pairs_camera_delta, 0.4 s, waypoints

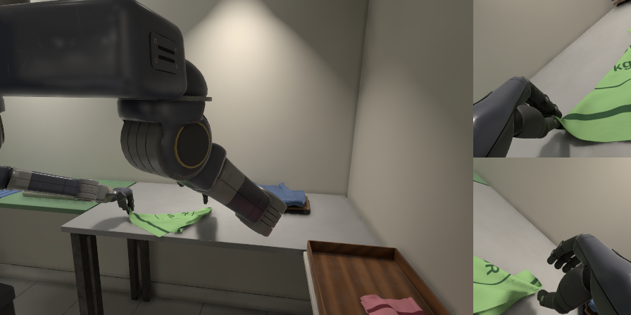R -130 157 1080, -10 76 64, -14 -65 75, 44, tips 15 17 124, 21 76 126, 4 76 125, -13 76 122, -28 78 109. L -438 212 1079, 9 81 57, -25 58 -78, 0, tips 13 -43 125, 21 -52 126, 5 -50 126, -13 -47 121, -28 -49 109. Base. Camera 1259, 2 -98 -21

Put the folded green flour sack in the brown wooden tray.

R: position x=-103 y=+33 z=-104 rotation rx=+5.4 ry=+16.8 rz=+3.0 thumb thumb_x=+0 thumb_y=+0 thumb_z=+0 index index_x=+0 index_y=+0 index_z=+0 middle middle_x=+0 middle_y=+0 middle_z=+0 little little_x=+0 little_y=+0 little_z=+0 | L: position x=+0 y=+0 z=+0 thumb thumb_x=+7 thumb_y=-38 thumb_z=-22 index index_x=-2 index_y=+23 index_z=-12 middle middle_x=+0 middle_y=+12 middle_z=-7 ring ring_x=+0 ring_y=+0 ring_z=+0 little little_x=+0 little_y=+0 little_z=+0 | base forward=+0 left=+0 turn_left=+0.0
